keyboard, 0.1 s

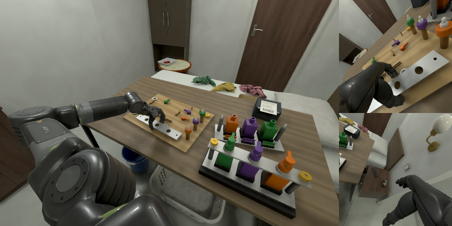R 484 206 -149, 0 100 0, 81 0 59, 96, tips 15 -12 123, 21 106 124, 4 106 125, -13 107 122, -28 104 102. L -83 522 562, 0 100 0, -62 0 -79, 59, tips 15 -10 124, 24 -84 125, 6 -84 125, -10 -40 66, -22 -39 59. Base. Head 54 37. Camera 1397, -2 62 78, 100 3 0

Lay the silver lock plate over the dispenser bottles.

L> x7 thumb 0 -6 0 index 0 6 0 middle 0 5 0
